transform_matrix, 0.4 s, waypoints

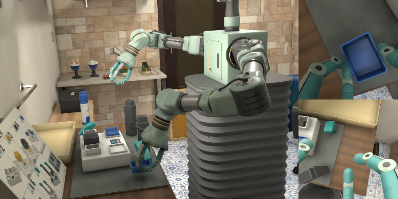R 522 -231 1038, 57 13 -81, -21 -93 -30, 58, tips 0 -73 146, 17 10 146, -16 10 146. L 486 328 841, 43 1 -90, 2 -100 0, 34, tips 0 60 146, 6 -5 146, -6 -5 146. Base. Camera 616 1320 1334, -16 -96 -25, -98 18 -5
right matrix: 0.791 -0.210 0.574 0.522 -0.340 -0.932 0.127 -0.231 0.508 -0.296 -0.809 1.038; gripper: 0.058; thumb: 0.000 -0.073 0.146; index: 0.017 0.010 0.146; middle: -0.016 0.010 0.146
left matrix: 0.905 0.022 0.426 0.486 0.019 -1.000 0.010 0.328 0.426 -0.001 -0.905 0.841; gripper: 0.034; thumb: 0.000 0.060 0.146; index: 0.006 -0.005 0.146; middle: -0.006 -0.005 0.146
base: 0.000 0.000 0.000

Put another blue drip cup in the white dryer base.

right matrix: 0.791 -0.210 0.574 0.522 -0.340 -0.932 0.128 -0.232 0.508 -0.296 -0.809 1.038; gripper: 0.059
left matrix: 0.823 -0.416 0.387 0.515 -0.378 -0.909 -0.176 0.294 0.425 -0.002 -0.905 0.888; gripper: 0.020; thumb: 0.000 0.045 0.146; index: -0.005 0.004 0.139; middle: 0.005 0.004 0.138
